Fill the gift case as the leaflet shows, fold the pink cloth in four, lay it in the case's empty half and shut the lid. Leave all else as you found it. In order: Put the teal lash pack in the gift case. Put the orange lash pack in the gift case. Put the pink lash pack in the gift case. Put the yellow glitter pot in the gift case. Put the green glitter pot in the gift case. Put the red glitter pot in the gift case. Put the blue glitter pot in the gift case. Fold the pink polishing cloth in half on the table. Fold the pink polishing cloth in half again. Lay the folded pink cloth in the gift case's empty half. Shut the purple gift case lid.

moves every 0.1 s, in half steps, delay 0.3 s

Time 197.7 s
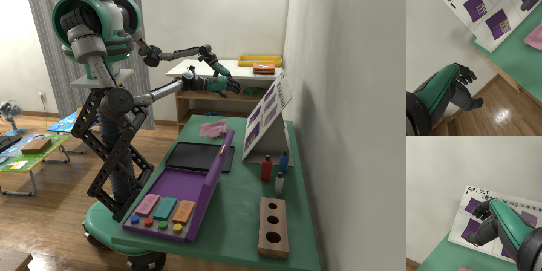C526 R528600548554578532584450480050t515514625i521580625m504579625r488580622l472582609e422579477 L525607612499600500409499540051t514487624i521421626m504421625r488420621l473418609e427570656

R439558472474492545500e492506501
R442546480479490542500e492504501
R449534485482490534500e496502501
R459522491487490525500e496500501
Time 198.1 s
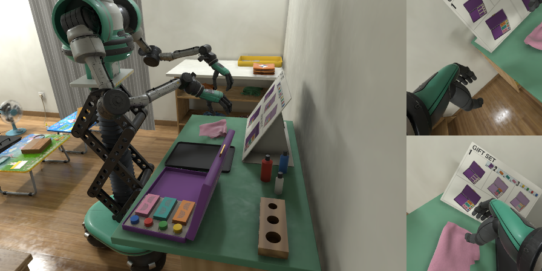C526 R515616539522597510597479488050t515514625i521580625m504579625r488580622l472582609e419580477 L525607612499600501409499540051t514487624i521421626m504421625r488420621l473418609e427570655

R470516494492492519500e496502499
R484508498496496512500
R494502499499498504500
hold
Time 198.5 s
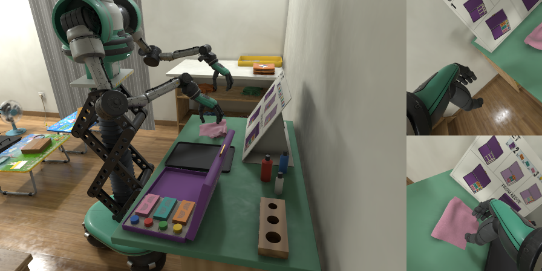C526 R505622536502600501600498496050t515514625i521580625m504579625r488580622l472582609e417580477 L525607613499600501409499540051t514487624i521421626m504421625r488420621l473418609e427570656

hold
hold
R500512500
R498532500498500500500
R498544502
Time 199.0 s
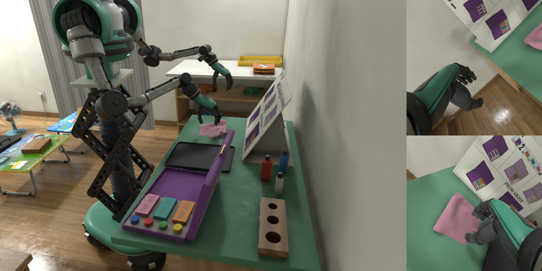C526 R504623536500600500600500497050t515514625i521580625m504579625r488580622l472582609e418580477 L525607612499600501409499540051t514487624i521421626m504421625r488420621l473418609e427570656

R498544502
R500536500
R500528498
R500518500
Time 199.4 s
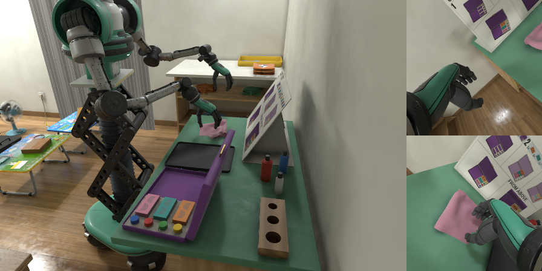C526 R503630536500600499600500497050t515514625i521580625m504579625r488580622l472582609e416581478 L525607612499600501409499540051t514487624i521421626m504421625r488420621l473418609e427570656

R498510500
hold
hold
hold
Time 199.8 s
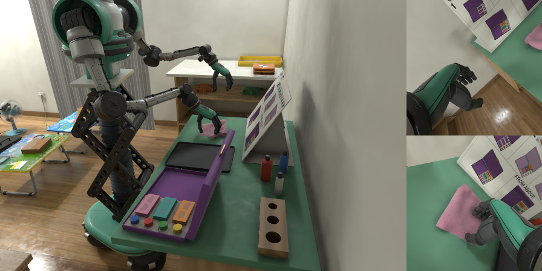C526 R504635536501600499600499497050t515514625i521579625m504579625r488580622l472582609e416582479 L525607612499600501409499540051t514487624i521421626m504421625r488420621l473418609e427570656

Rt500504499i501497500m500497500r500497500l500497500
Rt500505499i500495500m500495500r500495500l500495500
Rt500505500r500495500l500495500
Rt500504500i500495500m500496500r500495500l500495500
Rt500503500m500496500r500495500l500495500
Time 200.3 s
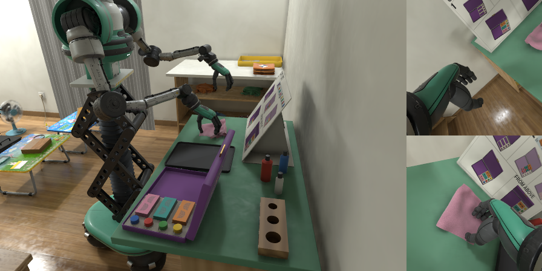C526 R504635536501600500600499497045t515517624i521578625m504577625r488577622l472579609e415582479 L525607613499600501409499540051t514487624i521421626m504421625r488420621l473418609e427570656

Rt500504500i500495500m500496500r500495500l500495500
Rm500496500r500495500l500495500
Rt500503500i500495500m500496500r500495500l500495500
Rt500504500i500495500m500496500r500495500l500495500
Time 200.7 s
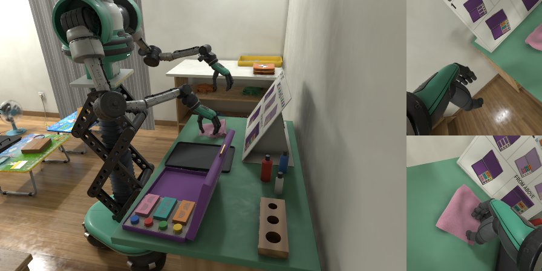C526 R504635536502600500600498497037t515522624i521575625m504572625r488571622l472572609e415582479 L525607613499600501409499540051t514487624i521421626m504421625r488420621l473418609e427570656

Ri500495500m500496500r500495500l500495500
Rt500504500i500494500m500496500r500495500l501495500
Rt499504500i500494500m500496500r500495500l501495500
Rt499504500i500493499m500496500r500495500l500495500
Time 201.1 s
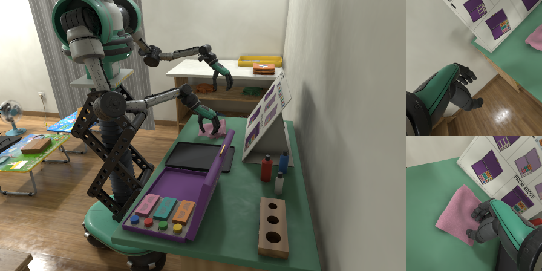C526 R504635536502600500600498497029t516526624i521572626m504568625r488564622l472566609e415582479 L525607613499600501409499540051t514487624i521421626m504421625r488420621l473418609e427570656

Rt500504500i500493499m500496500r500495500l500495500
R496504499t500504500i500494499m500496500r500495500l500495500
R498504500t500504500i500495500m500496500r500495500l500495500
Rt500504500i500496500m500496500r500495500l500495500
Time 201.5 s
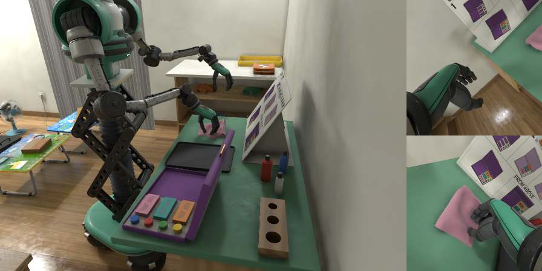C526 R504635536501600500600498497019t515531624i521566625m504562625r488558622l472559609e415582479 L525607613499600501409499540051t514487624i521421626m504421625r488420621l473418609e427570656

R498504500500500500500t500505500i500496500m500496500r500494500l500495500
R496506499t500505500i500495500m500495500r500494500l500495500
Rt500505500i500495500m500495500l500496500
Rt500506500i500494500m500495500
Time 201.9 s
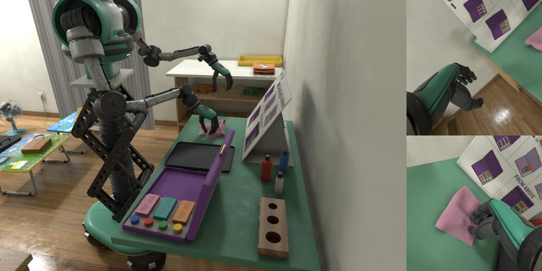C526 R504635536502600500600498497009t515535625i521562625m504558625r488551622l472553609e415582479 L525607612499600501409499540051t514487624i521421626m504421625r488420621l473418609e427570656

Rt500506500i500494500m500495500
Rt500507500i500493500m500495500
Rt500507499i500497499m500494500
Rt501512496i500491497m500496498
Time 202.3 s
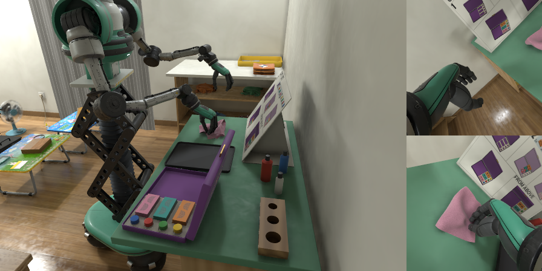C526 R504635536502600500600498497000t515540625i521558626m504552626r488547622l472549609e415582479 L525607613499600501409499540051t514487624i521421626m504421625r488420621l473418609e427570656

Rt502521492i500486495m501493496
R498506498t502525490i499484495m501492496
hold
hold
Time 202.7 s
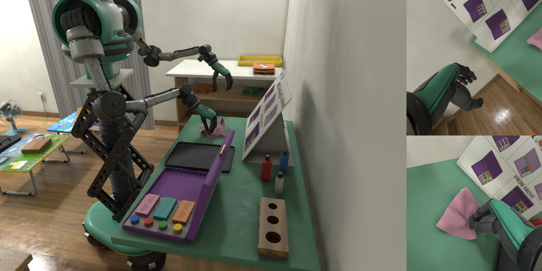C526 R504635536502600500600498497000t515546624i521553626m504549625r488547622l472549609e415582479 L525607613499600500409499540051t514487624i521421626m504421625r488420621l473418609e427570656

R500490500
R498480500i499485494
R498464498
R498456498
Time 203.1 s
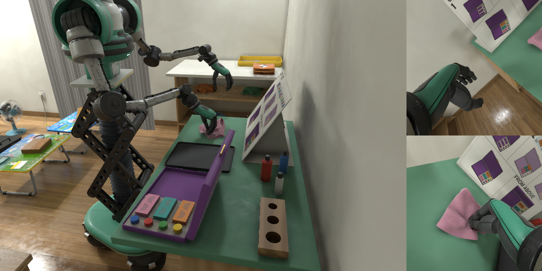C526 R504634536501600500600499497000t514547624i521552626m503548625r488547622l472549609e415582478 L525607613499600500409499540051t514487624i521421626m504421625r488420621l473418609e427570656

R500468500
hold
Ri495488495
hold
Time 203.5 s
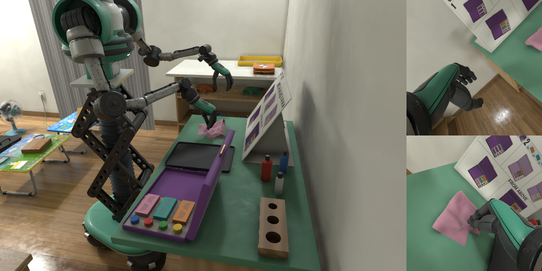C526 R503627536501600500600499497000t514549624i525550626m503548625r488547622l472549609e416581477 L525607612499600501409499540051t514487624i521421626m504421625r488420621l473418609e427570656

Rt501494501i497500500m501503500r500504500l500504500
hold
Rt501494500i499499500m500502500
Rt500496500
Rt500497500
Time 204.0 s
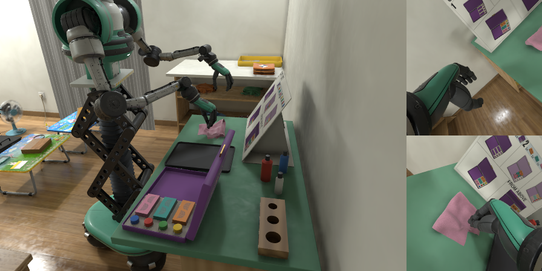C526 R503627536501600500600499497000t514547624i522552626m504549625r488550622l472552609e416581477 L525607612499600501409499540051t514487624i521421626m504421625r488420621l473418609e427570656

Rt500499500
Rt500499500m499502501
hold
Rt500498500
hold
Ri501500500
Rt500500499
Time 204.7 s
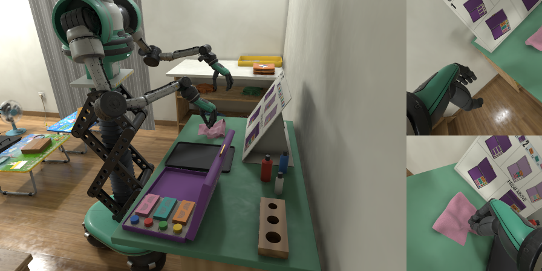C526 R503627536501600500600499497000t513544623i522550626m503550626r488551622l472553609e416581477 L525607613499600501409499540051t514487624i521421626m504421625r488420621l473418609e427570656

Rm500501500
Ri500501500
Rt501501500
Rt501496501i501507502m499504501r499505500l499505501
R498500502t501482502i502519503m498516502r499517501l498513501
R498502504500502500500t501471501i502531502m500521500r500526500l499522501
R496502503t500475500i501525499m500522499r501519499l501519500
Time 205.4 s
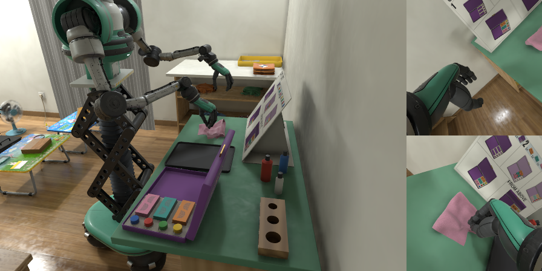C526 R503627536501600500600499497000t512543623i523550626m502552626r488552622l472554610e416581477 L525607612499600501409499540051t514487624i521421626m504421625r488420621l473418609e427570656

R496502503500502500500t500486499i499514497m501511499r500509499l501511499
R498502504t501495500i498505498m502507499r500505500l502508498
R498504504500502500500i498501499l501505499
hold
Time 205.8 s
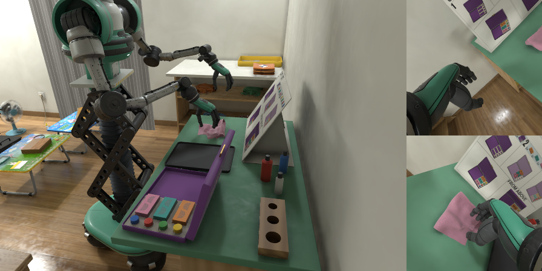C526 R503627537501600500600499496049t513514624i524579627m502577626r488576622l471577610e416581478 L525607613499600501409499540051t514487624i521421626m504421625r488420621l473418609e427570656

R496502501500502500500t501501500i499500500
R496502503i499500500
Ri499499500
R498502504500502498500
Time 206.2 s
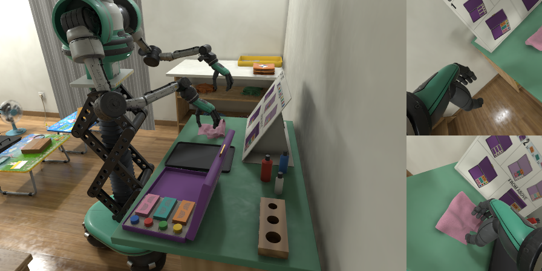C526 R502628537501600500600499494052t514513624i522580626m504580625r487580622l472582609e415582479 L525607613499600501409499540051t514487624i521421626m504421625r488420621l473418609e427570656

R498502504
R498502504500502500500
R498502504
R498502504500502500500
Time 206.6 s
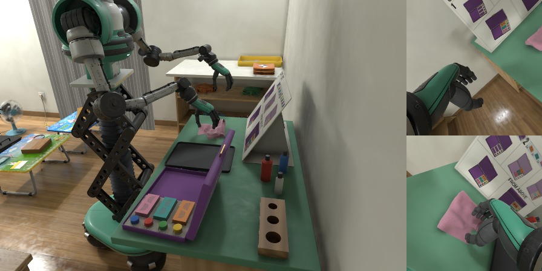C526 R502628538502600500600498493051t515514624i521579626m504580625r487580622l472582609e415582479 L525607612499600501409499540051t514487624i521421626m504421625r488420621l473418609e427570656

hold
hold
hold
R500506500
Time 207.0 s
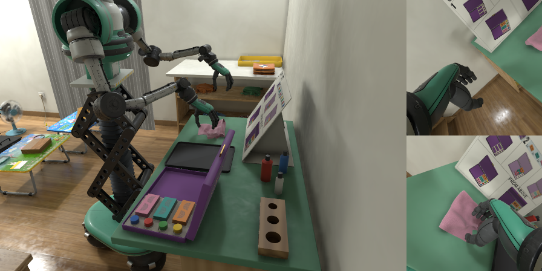C526 R501629539502600500600498492051t515514624i521579626m504580625r487580622l472582609e414582480 L525607613499600501409499540051t514487624i521421626m504421625r488420621l473418609e427570656

R500522500
R498532500
R498528500
R500520500
R500514500
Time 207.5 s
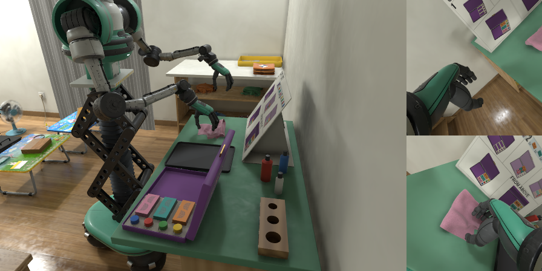C526 R501633539502600500600498492051t515514624i521579626m504580625r487580622l472582609e414583481 L525607613499600501409499540051t514487624i521421626m504421625r488420621l473418609e427570656

R498512500
hold
R498510498t500501501
R498508498
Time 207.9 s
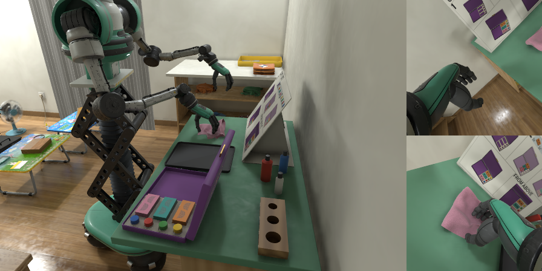C526 R501635539503600500600497492050t515514624i521579626m504579625r487580622l472582609e413583481 L525607613499600501409499540051t514487624i521421626m504421625r488420621l473418609e427570656

Rt501501501i501501500
hold
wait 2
R498508500t500505500i500495500m500495500r500495500l500496500
R498506500
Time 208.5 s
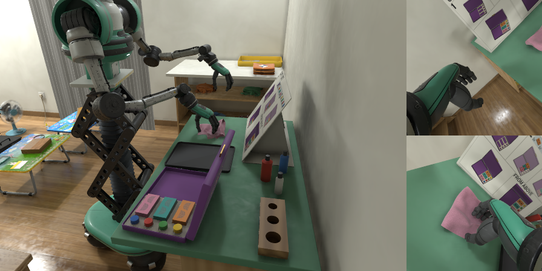C526 R501635539502600500600498492050t515514625i521579625m504579625r487580622l472582609e414583481 L525607612499600501409499540051t514487624i521421626m504421625r488420621l473418609e427570656

Ri500495500m500495500r500494500l500496500
R498506500t500506499i500495500m500495500r500494500l500496500
Ri500495500m500495500r500494500l500495500
Rt500506500i500495500m500495500r500494500l500495500
R498504500t500505500i500494500m500495500r500494500l500495500
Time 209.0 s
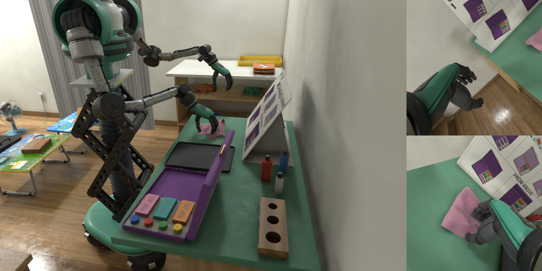C526 R501635539502600500600498492043t515516625i521575626m504573625r487572622l472576609e414583481 L525607613499600500409499540051t514487624i521421626m504421625r488420621l473418609e427570656

Rt500504500i500494500m500495500r500494500l500495500
R498506500t500506500i500494500m500495500r500494499l500495500
Rt500505500i500493500m500495500r500494499l500495500
Rt500505500i500493500m500495500r500494500l500494500
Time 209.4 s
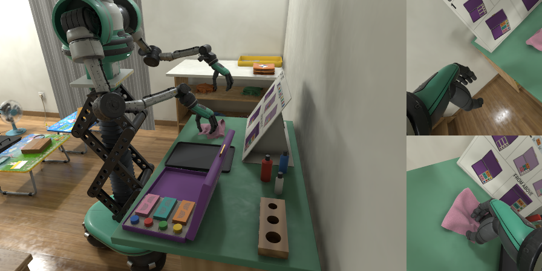C526 R501635539503600500600497492031t515522625i521570626m504567625r487565622l472570609e414583481 L525607613499600501409499540051t514487624i521421626m504421625r488420621l473418609e427570656

R496506499t500506500i500493500m500495500l500494500
Rt500506500i500492499m500494500r500495500l501494500
Rt500506500i500491499m500494500r500494500l501494500
Rt500506499i500492499m500494499r500495500l500494500
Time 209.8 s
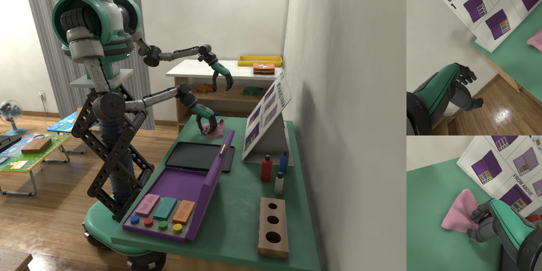C526 R502635539503600500600497492020t515528625i521564626m504561626r487557622l472562609e414583481 L525607613499600501409499540051t514487624i521421626m504421625r488420621l473418609e427570656

Rt500507500i500493500m500494500r500494500l500494500
Rt500506500i500493500m500495500r500495500l500494500
Rt500505500i500498499m500494500l500494500
Rt500508499m500494499
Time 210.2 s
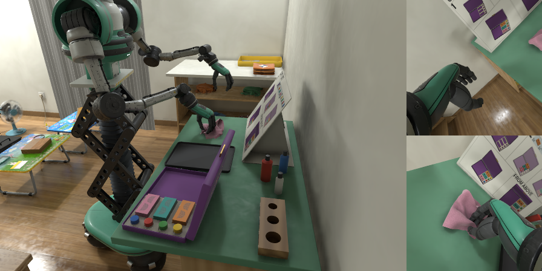C526 R502635539503600500600497492006t515535625i521557626m504555626r487551622l472555610e414583481 L525607613499600501409499540051t514487624i521421626m504421625r488420621l473418609e427570656

Rt500506499i500499499m500496499
Rt501511497i499491498m500497498
R498506498t502518493i499486496m501495497
Rt502524490i499484494m501493496
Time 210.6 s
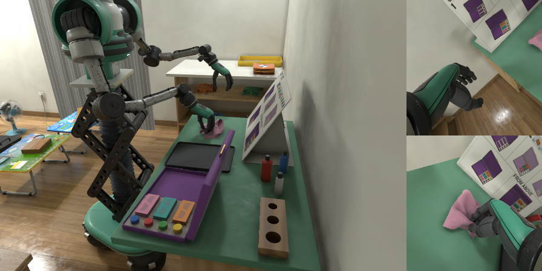C526 R501634539503600500600497492002t515537626i521555626m504551627r487547622l472549610e414583481 L525607613499600500409499540051t514487624i521421626m504421625r488420621l473418609e427570656

hold
Rt502522491
hold
hold
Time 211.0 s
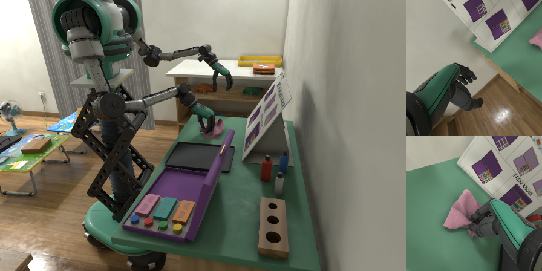C526 R501634539502600500600498492000t515539625i523553626m504552626r487547622l472549610e414583481 L525607613499600500409499540051t514487624i521421626m504421625r488420621l473418609e427570656

hold
hold
R498504500
hold
hold
R498506498
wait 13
R498486498500500500500 L499498494496498501500
R498466498502500498500 L498498488492496503500
R500452498502500496500 L494498483490496503500
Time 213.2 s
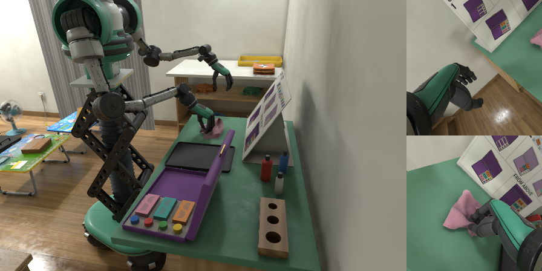C526 R501634539502600500600498492000t516539625i523552626m504552626r487547622l472549610e413583481 L525607613499600500409499540051t514487624i521421626m504421625r488420621l473418609e427570656

R502448498502500496500 L493498479485494504500
R506446497502498496500 L493498477483494504500
R509442495502498496500 L493498477483494506500
R513432492504500497500 L493498475483492506500
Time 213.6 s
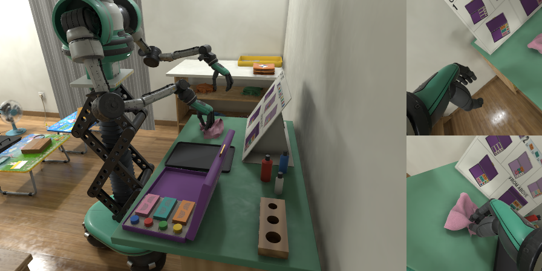C526 R501627539504600501600496492000t515540624i523552626m504552626r487547622l472549610e413583479 L524606609497600494408500538051t514487624i521421626m504421625r488420621l473418609e426571654

R518424488505500495500 L491498473481492506500
R520422486505498495500e524486485 L491498473481492506500
R520420486505498495500e526484485 L491498475481492504500
R522420487505500495500e526486489 L491498475481494504500
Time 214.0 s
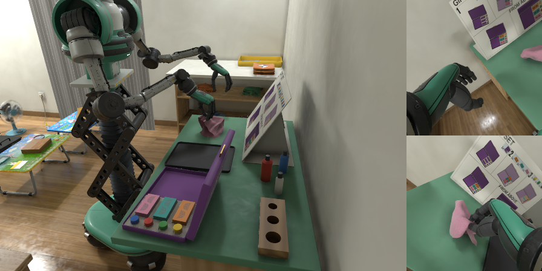C526 R504613537507600504599493492000t515540624i523552626m504552626r487547622l472549610e416581477 L523606604494598481406501533051t514487624i521421626m504421625r488420621l473418609e425573652

R520420484505500495500 L491498475481494506500
R518420482503498494500 L493498475481492506500
R516420482505498495500 L491498473481492506500
R514420482505500495500 L491498473483492506500
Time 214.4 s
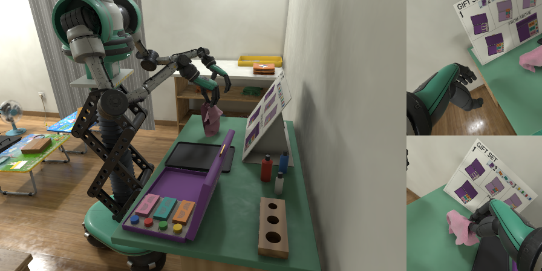C526 R508596535512599508599489493000t515541624i523552626m504552626r487547622l472549610e421578475 L521605597492594467404502528051t514487624i521421626m504421625r488420621l473418609e423576649

R515420480505500495500 L491498473483492506500
R515420480505498495500 L491498475483494504500
R513422479505498495500 L491498477483494504500
R511424479503500494500 L493498479485494504500
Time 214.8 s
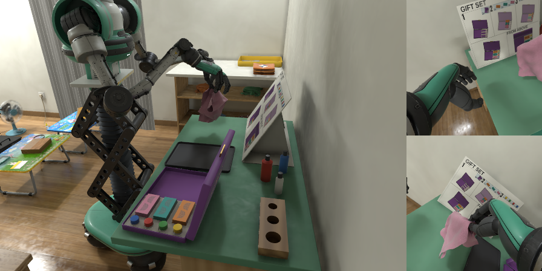C526 R512579531516598511599485493000t515541624i523552626m504552626r487547622l472549610e427575474 L519605591491588454402501522051t514487624i521421626m504421625r488420621l473418609e420578646

R511430479503500494500 L494500483487496504500
R510444483 L496500485490496503500
R507458489502500498500 L497500490492496501500
R503478494502500498500
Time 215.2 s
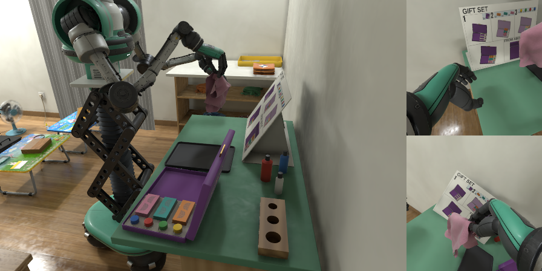C526 R515562526520597514598481493000t515541624i523552626m504552626r487547622l472549610e433570473 L517604586490582443401500517051t514487624i521421626m504421625r488420621l473418609e418580643

L498498498
R500500500
hold
hold
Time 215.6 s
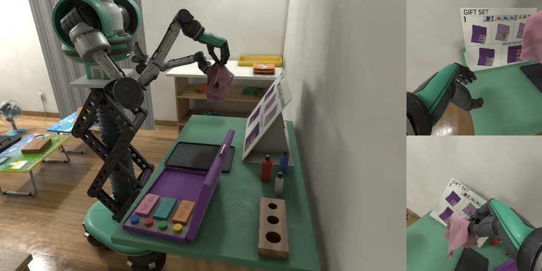C526 R516555524521596516598480493000t515541624i523552626m504552626r487547622l472549610e435569473 L517604584491579439401500515051t514487624i521421626m504421625r488420621l473418609e417581643

hold
hold
L500500500
hold
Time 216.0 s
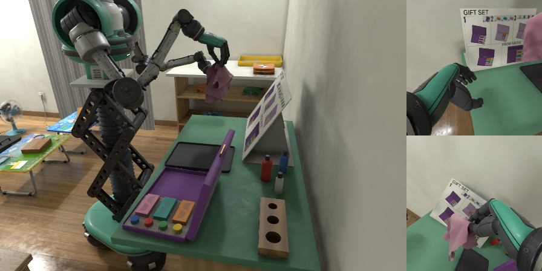C526 R517555524521596516598480493000t515541624i523552626m504552626r487547622l472549610e435569473 L517604584491579439401500515051t514487624i521421626m504421625r488420621l473418609e417581643

hold
hold
hold
hold
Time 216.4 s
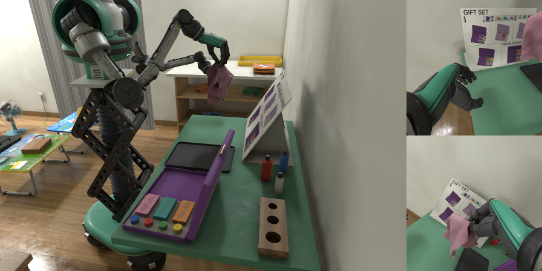C526 R517555524521596516598480493000t515541624i523552626m504552626r487547622l472549610e435569473 L517604584491579439401500515051t514487624i521421626m504421625r488420621l473418609e417581642

hold
hold
hold
hold
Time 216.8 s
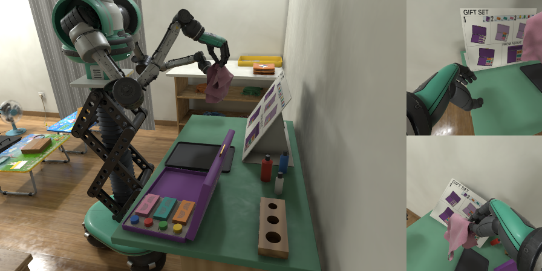C526 R517555524521596516598480493000t515541624i523552626m504552626r487547622l472549610e435569473 L517604584491579439401500515051t514487624i521421626m504421625r488420621l473418609e417581642

hold
hold
hold
hold
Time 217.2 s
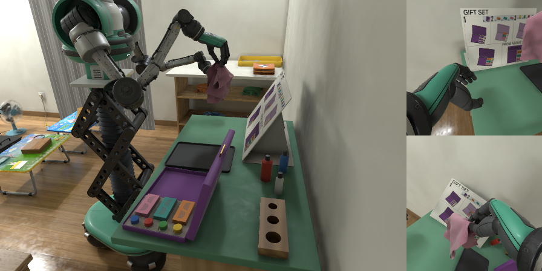C526 R517555524521596516598480493000t515541624i523552626m504552626r487547622l472549610e435569473 L517604584491579439401500515051t514487624i521421626m504421625r488420621l473418609e417581642

hold
hold
hold
hold
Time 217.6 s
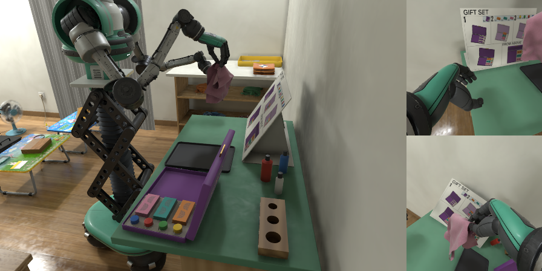C526 R517555524521596516598480493000t515541624i523552626m504552626r487547622l472549610e435569473 L517604584491579439401500515051t514487624i521421626m504421625r488420621l473418609e417581642

hold
hold
hold
hold
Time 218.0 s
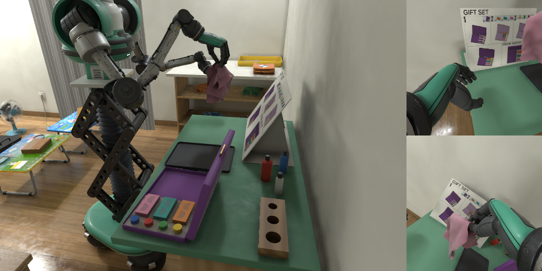C526 R517555524521596516598480493000t515541624i523552626m504552626r487547622l472549610e435569473 L517604584491579439401500515051t514487624i521421626m504421625r488420621l473418609e417581642

hold
hold
hold
hold
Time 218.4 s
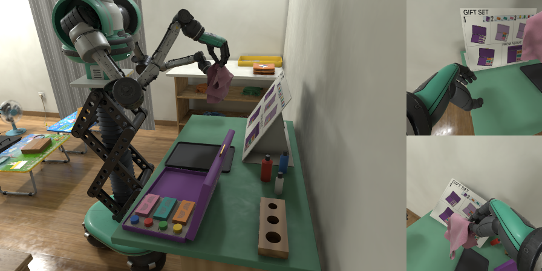C526 R517555524521596516598480493000t515541624i523552626m504552626r487547622l472549610e435569473 L517604584491579439401500515051t514487624i521421626m504421625r488420621l473418609e417581642

hold
hold
hold
hold
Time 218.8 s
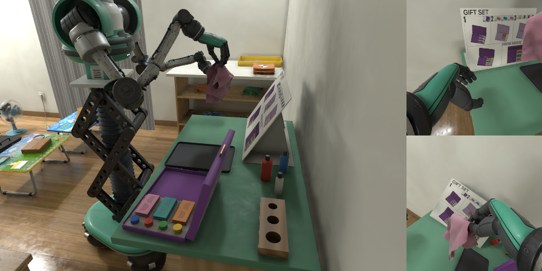C526 R517555524521596516598480493000t515541624i523552626m504552626r487547622l472549610e435569473 L517604584491579439401500515051t514487624i521421626m504421625r488420621l473418609e417581642

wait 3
Rt502519492i496487495
Rt502518493 Le508484529
Ri498488495 Le517466559
Rt503517493 Le522454567
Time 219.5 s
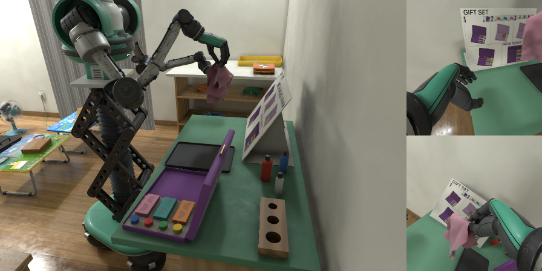C526 R517555524521596516598480493000t515541624i523552626m504552626r487547622l472549610e435569473 L517604584491579439401500515051t514487624i521421626m504421625r488420621l473418609e417581642

Le524450564
Rt502517494 Le525448558
Rt502516494i497489496m500494497 L498500500500500502500e526448550
L498500500e527446544
